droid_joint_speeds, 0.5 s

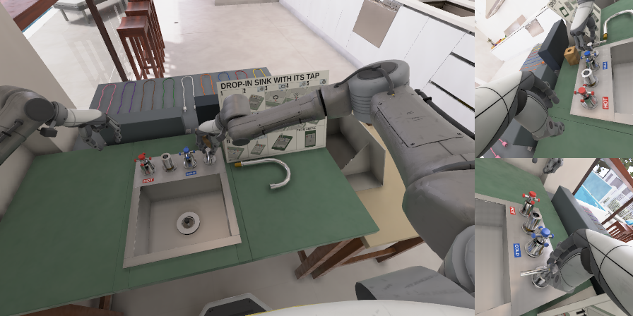R joints 75 41 -96 97 56 -30 42, 666 -20 913, -5 2 -100, 65 76 -2, 14, tips 16 35 134, 26 67 135, 7 65 134, -11 47 60. L joints 40 53 -29 98 76 -70 -16, 687 301 1003, 0 0 -100, -63 78 0, 38, tips 14 -23 134, 25 -78 136, 7 -78 135, -11 -43 71. Torso joints 802. Base. Head -12 50. Camera 132 -15 1496, 63 -13 -77, -21 -98 0

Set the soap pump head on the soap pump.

[0.00, 0.00, 0.00, 0.00, -0.01, 0.00, 0.00, 0.81, -0.002, -0.023, 0.004, 0.002, 0.018, 0.003, -0.001, 0.015, 0.002, 0.000, 0.000, 0.000, 0.00, 0.00, 0.00, 0.01, 0.00, 0.00, 0.00, 0.63, 0.000, 0.000, 0.000, 0.000, 0.000, 0.000, 0.000, 0.000, 0.000, 0.000, 0.000, 0.000, 0.000, 0.000, 0.000, 0.000, 0.00, 0.00]
